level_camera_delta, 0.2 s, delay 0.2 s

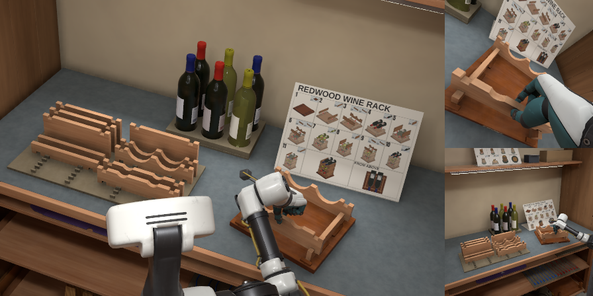R 286 1162 1215, 4 100 4, 63 -5 78, 2, tips 15 34 124, 16 58 126, 7 43 66, -9 40 59, -20 39 55. Base. Camera 1262, 6 61 79, 100 -10 0

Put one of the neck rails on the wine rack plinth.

R500512500500500500498t501509497i501491497m500500500r500500499l501500500 B500500500
